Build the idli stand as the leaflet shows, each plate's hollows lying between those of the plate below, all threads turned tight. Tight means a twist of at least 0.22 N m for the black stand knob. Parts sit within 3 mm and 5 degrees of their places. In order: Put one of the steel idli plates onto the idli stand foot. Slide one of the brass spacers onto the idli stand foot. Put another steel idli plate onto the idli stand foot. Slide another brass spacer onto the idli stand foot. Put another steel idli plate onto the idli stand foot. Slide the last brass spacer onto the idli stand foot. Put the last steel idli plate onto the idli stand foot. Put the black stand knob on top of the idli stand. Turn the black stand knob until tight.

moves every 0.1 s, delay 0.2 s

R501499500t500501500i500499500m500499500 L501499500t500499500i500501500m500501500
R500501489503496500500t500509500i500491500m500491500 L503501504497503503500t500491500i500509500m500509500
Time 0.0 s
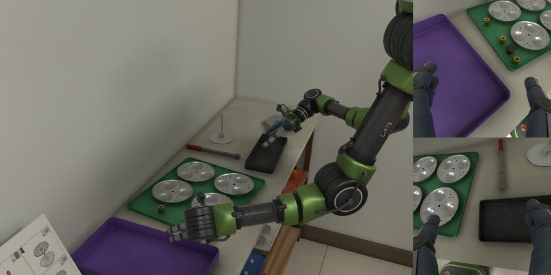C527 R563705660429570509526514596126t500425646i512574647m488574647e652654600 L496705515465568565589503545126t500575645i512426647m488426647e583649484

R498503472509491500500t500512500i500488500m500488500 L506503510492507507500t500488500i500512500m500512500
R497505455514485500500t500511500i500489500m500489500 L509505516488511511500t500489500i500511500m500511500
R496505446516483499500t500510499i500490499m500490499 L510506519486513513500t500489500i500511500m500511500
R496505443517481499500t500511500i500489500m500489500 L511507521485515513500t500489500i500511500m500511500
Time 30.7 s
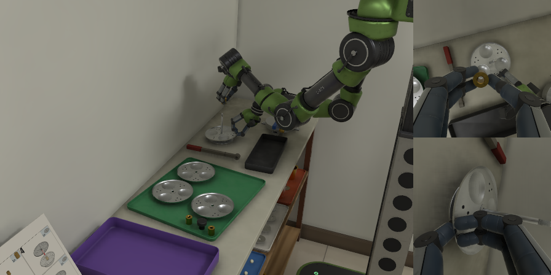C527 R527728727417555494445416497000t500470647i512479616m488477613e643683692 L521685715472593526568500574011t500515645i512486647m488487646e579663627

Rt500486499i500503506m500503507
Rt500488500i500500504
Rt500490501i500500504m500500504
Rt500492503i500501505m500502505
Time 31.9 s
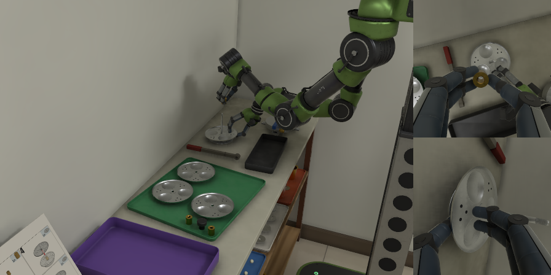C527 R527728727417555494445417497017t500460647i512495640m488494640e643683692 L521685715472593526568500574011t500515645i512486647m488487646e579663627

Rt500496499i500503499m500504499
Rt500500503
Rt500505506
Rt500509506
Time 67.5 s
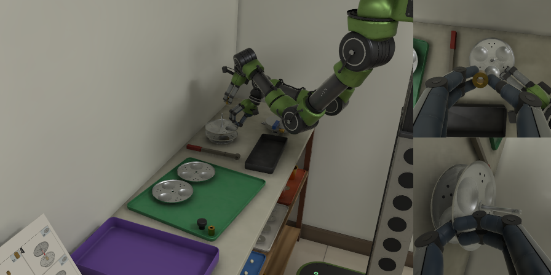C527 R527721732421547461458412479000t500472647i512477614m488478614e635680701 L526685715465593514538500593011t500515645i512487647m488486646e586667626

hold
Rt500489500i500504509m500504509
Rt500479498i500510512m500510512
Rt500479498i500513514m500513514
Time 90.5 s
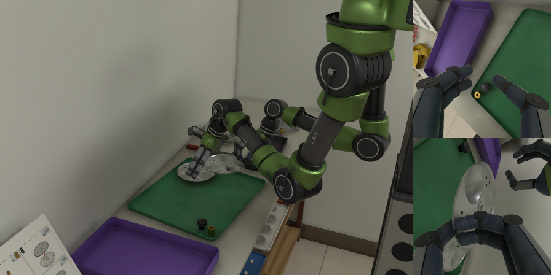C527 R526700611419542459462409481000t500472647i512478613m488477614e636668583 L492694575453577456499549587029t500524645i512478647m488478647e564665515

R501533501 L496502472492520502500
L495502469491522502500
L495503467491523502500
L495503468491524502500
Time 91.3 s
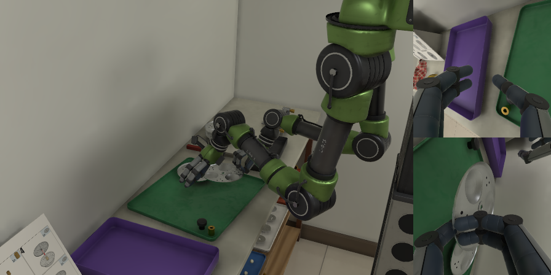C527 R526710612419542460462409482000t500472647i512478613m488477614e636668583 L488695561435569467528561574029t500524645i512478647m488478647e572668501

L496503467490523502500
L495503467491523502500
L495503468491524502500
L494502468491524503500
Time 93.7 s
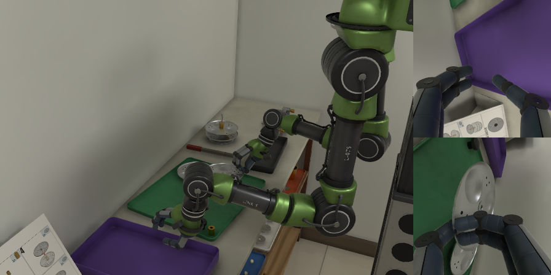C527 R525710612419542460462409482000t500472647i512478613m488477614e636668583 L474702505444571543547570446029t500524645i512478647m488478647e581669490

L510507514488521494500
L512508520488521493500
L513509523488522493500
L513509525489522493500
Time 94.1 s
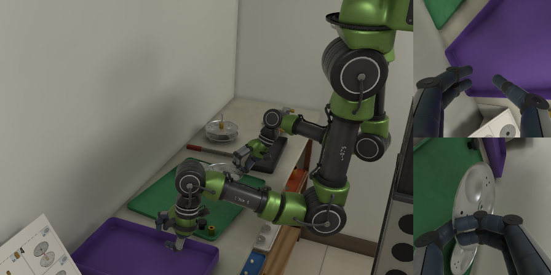C527 R525710612419542460462409482000t500472647i512478613m488477614e636668583 L476704506459580544536559427029t500524645i512478647m488478647e576669490

L514509526489522493500
L515509526489522493500
L515509526489522493500
L514509526488522494500
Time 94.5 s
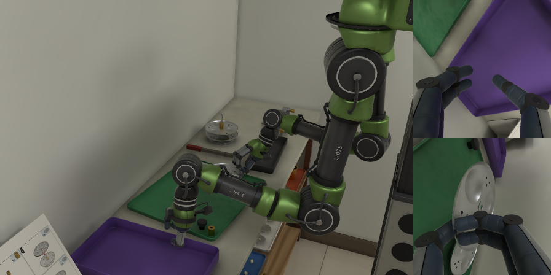C527 R525710612419542460462409482000t500472647i512478613m488477614e636668583 L480707513476588541520546414029t500524645i512478647m488478647e573669491

L514509527488522494500
L514509527489522494500
L515509527489522493500
L515509527489522493500
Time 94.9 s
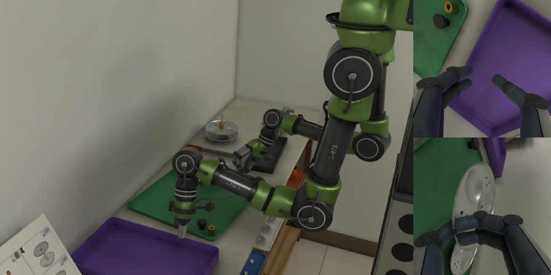C527 R525710612419542460462409482000t500472647i512478613m488477614e636668583 L485711521491594533501533406029t500524645i512478647m488478647e571669493

L515509527489522493500
L515510527489522493500
L514510527489522494500
L514510526488522494500
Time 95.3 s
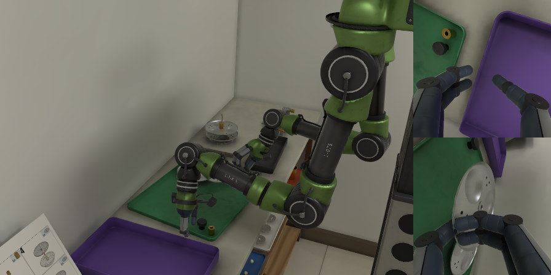C527 R525710612419542460462409482000t500472647i512478613m488477614e636668583 L490714530505598521480522405029t500524645i512478647m488478647e568668496

L515510526488522494500
L515509527489522493500
L515510527489522493500
L515510527489521493500
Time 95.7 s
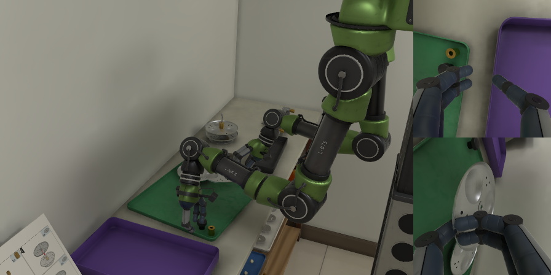C527 R525710612419542460462409482000t500472647i512478613m488477614e636668583 L495717538514599506458511410029t500524645i512478647m488478647e565667501

L515510527489521494500
L516510527489522494500
L516510527489522494500
L515509526489521494500
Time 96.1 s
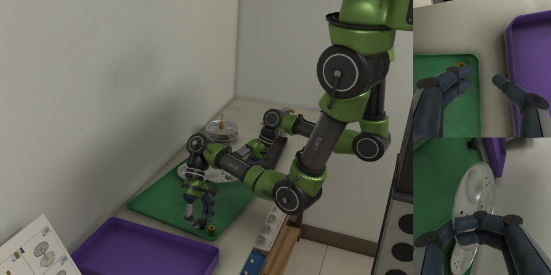C527 R525710612419542460462409482000t500472647i512478613m488477614e636668583 L500721546521597489438504421029t500524645i512478647m488478647e563666507

L511507518492515495500
L506503510
L503501503
hold
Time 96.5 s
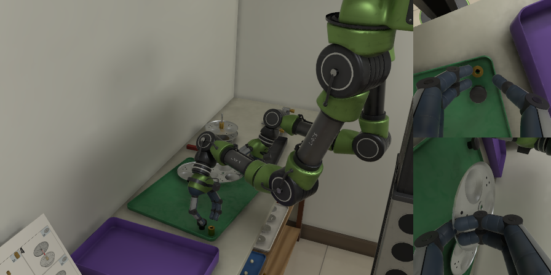C527 R526710612419542460462409482000t500472647i512478613m488477614e636668583 L505724553522593472422500437029t500524645i512478647m488478647e561664514

hold
hold
hold
hold
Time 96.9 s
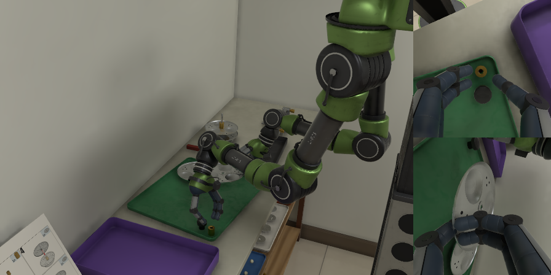C527 R526710612419542460462409482000t500472647i512478613m488477614e636668583 L506724554523593470421500439029t500524645i512478647m488478647e561664515

L500500500
R500499499 L499500500
hold
hold
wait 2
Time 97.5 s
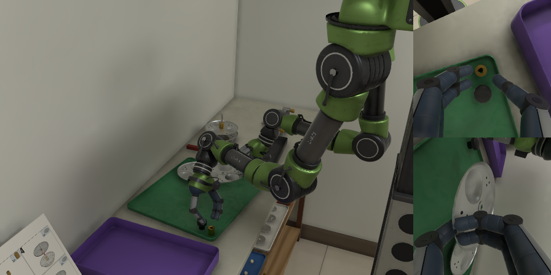C527 R525710612419542460462409482000t500472647i512478613m488477614e636668583 L505724555523593470421500439029t500524645i512478647m488478647e561664515

L503510496
L505520494
L506527493
L504526496
L502518498
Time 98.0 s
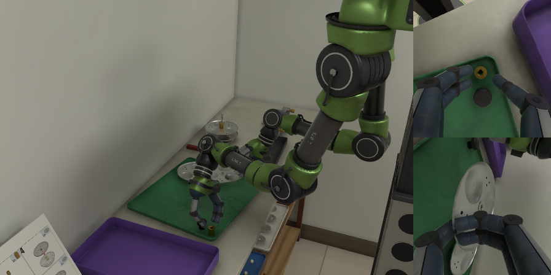C527 R525710612419542460462409482000t500472647i512478613m488477614e636668583 L506728554523593470421500439029t500524645i512478647m488478647e561664515

L501510499
hold
hold
hold
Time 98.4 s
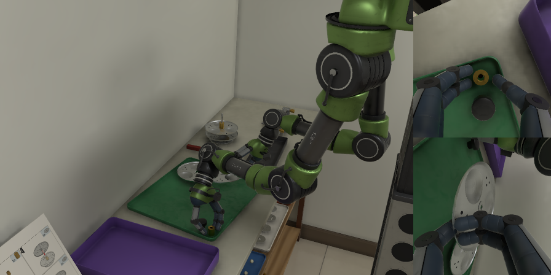C527 R525710612419542460462409482000t500472647i512478613m488477614e636668583 L506734553523593470421500439029t500524645i512478647m488478647e561664515

Lt500496500i500505500m500504500
L502500498t500495500m500505500
Lt500495500i500505500m500505500
Lt500495500i500505500m500505500
Lt500495500i500505500m500505500
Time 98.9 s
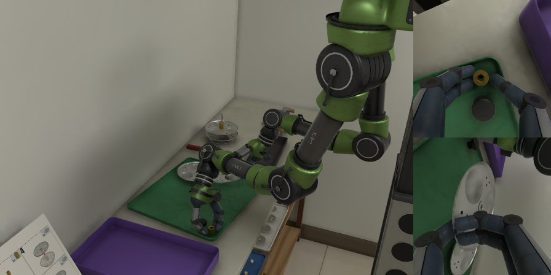C527 R525710612419542460462409482000t500472647i512478613m488477614e636668583 L507734553523593470421500439021t500520645i512482647m488481647e561664514

Lt500495500i500506500m500505500
Lt500501500i500501500m500505500
Lt500499500i500502499m500501500
Lt500495498i500505498m500503499
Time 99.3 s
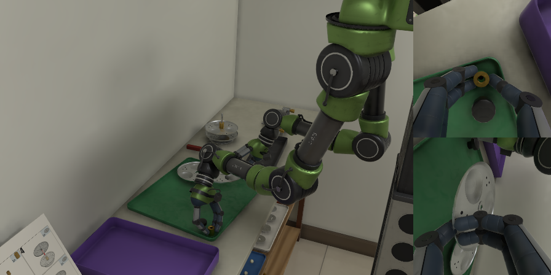C527 R525710612419542460462409482000t500472647i512478613m488477614e636668583 L507734553523593470421500439014t500516646i512485647m488485647e561664514

Lt500489496i500508497m500505498
L501496499t500488495i500509497m500507497
L502480501m500508497
L505463505501502501500t500493498i500507498m500506498
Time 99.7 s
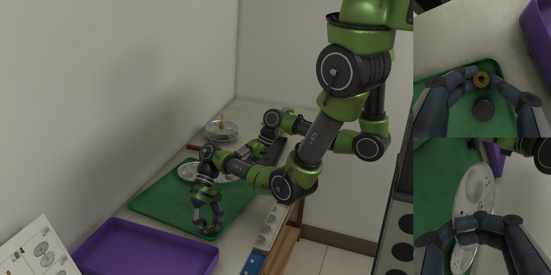C527 R525710612419542460462409482000t500472647i512478613m488477614e636668583 L507734553523593470421500439012t500515645i512486647m488486647e561664514

R501499500 L514456520502507503500t500494498
R502497501500501500500 L525460536504512505500
R506485511500507500500 L534467550505516507500t500492497i500507497
R510471521500513500500 L538471557506518508500t500491497i500508497m500507497
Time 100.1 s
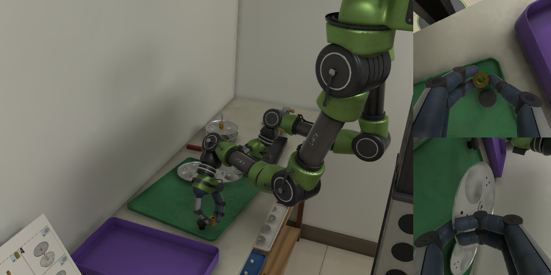C527 R525710612419542460462409482000t500472647i512478613m488477614e636668583 L509724556520594471418499442012t500515645i512486647m488486647e563665513

R514460530500519500500 L539473559507518508500t500490496i500509496m500508496
R515455533500521500500 L540473560508518508500i500509497m500508497
R515454534501522500500 L538473560509516508500
R512454534501523501500 L534473556511513508500
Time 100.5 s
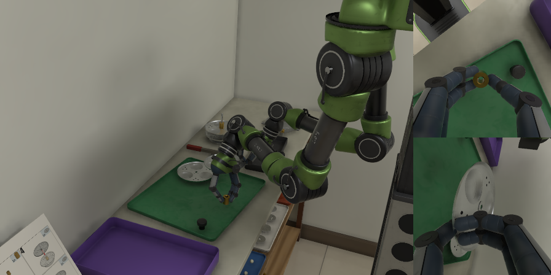C527 R528701619414542471460409487000t500472647i512478613m488477614e638668581 L520715573506597475409495459011t500515645i512487647m488486646e568665516

R505459532500523501500 L522477543513504506500
R495466530500523501500 L509480528516494504500
R480475526500522500500 L496485514517486501500
R469484522500521500500 L489488504518482500500
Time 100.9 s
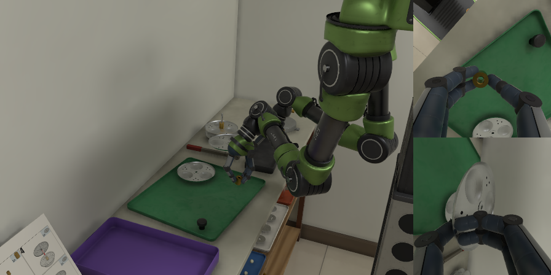C527 R532688630410542493458409497000t500472647i512478613m488477614e639667578 L530707590496599486405492469011t500515645i512486647m488486646e572664521

R472491514500516500500 L485491498517480499500
R483495507 L484492495517479498500
L485492494516479498500
L485492494516479498500
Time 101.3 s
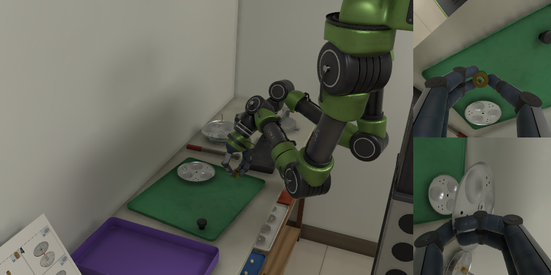C527 R523683638411543513458410507000t500472647i512478613m488477614e634668585 L527703593498600507415501448011t500515645i512486647m488486646e571664518

L485492494515479499500
L485493494515479499500
L484493494515479499500
L484493494516479498500
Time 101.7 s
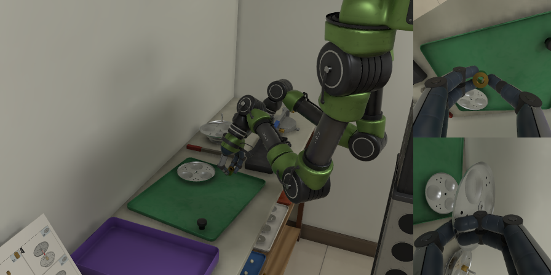C527 R523682638411542514458409507000t500472647i512478613m488477614e633669585 L522701592497598521427512433011t500515645i512486647m488486646e570665516

L484493494516479498500
L485493494516479498500
L485493494516479499500
L485493495516479499500
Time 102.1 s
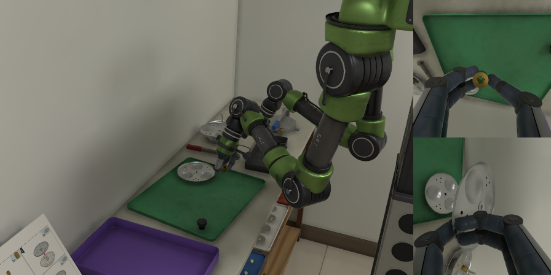C527 R523682638411543514458409507000t500472647i512478613m488477614e633669585 L517699591493593536444526421011t500515645i512486647m488486646e570666512

L485493495516479499500
L485493495516479498500
L485494495516479498500
L485493495516479498500
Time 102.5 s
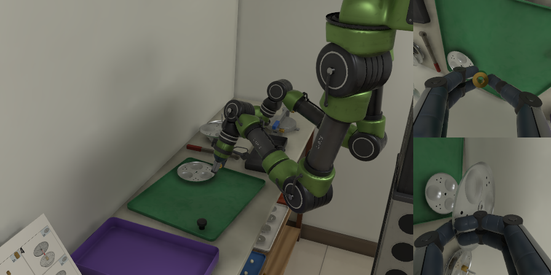C527 R523682638411542514458409507000t500472647i512478613m488477614e633669585 L512697591485586549464542417011t500515645i512486647m488486646e570667508

L485493495516479499500
L486493495516479499500
L486493495516479499500
L486493496516479498500
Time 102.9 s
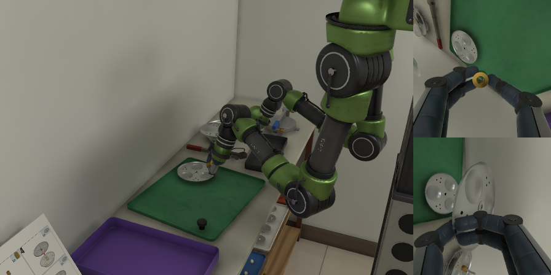C527 R523682638411542514458409507000t500472647i512478613m488477614e633669585 L506694590472575560487559420011t500515645i512486647m488486646e571668503

L486494495516479498500
L485494496516479498500
L486494496516479499500
L486493496515479499500
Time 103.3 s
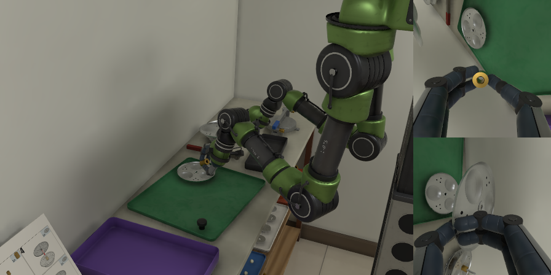C527 R523682638411542514458409507000t500472647i512478613m488477614e633669585 L501693589461567564504570429011t500515645i512486647m488486646e572668501

L486493496515479499500
L486493496516480499500
L485493496516480499500
L485493496516479498500
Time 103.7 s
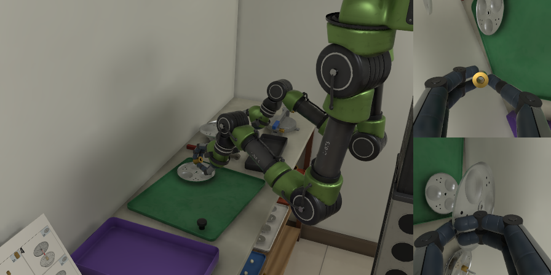C527 R523682638411542514458409507000t500472647i512478613m488477614e633669585 L496691588448557563521581445011t500515645i512486647m488486646e574669499

L485493497516479498500
L483493498516479498500
L476491503515481498500
L469488509512485497500
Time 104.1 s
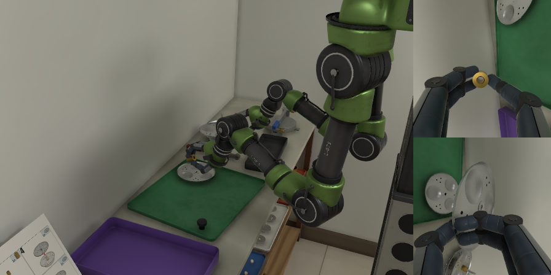C527 R523682638411543514458409507000t500472647i512478613m488477614e633669585 L490688588435548559533588466011t500515645i512486647m488486646e575669497

L466486518505494494500
L466485524498502491500t500491497i500509496m500509497
L473485525496502486500
L482485522498497483500
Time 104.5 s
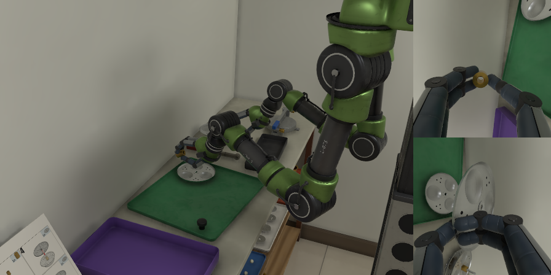C527 R523682638411542514458409507000t500472647i512478613m488477614e633669585 L481685591429545554541589481011t500515645i512486647m488486646e571668501

L491486517501491481500
L497488512504486480500
L499489509505484481500
L500490508506483481500
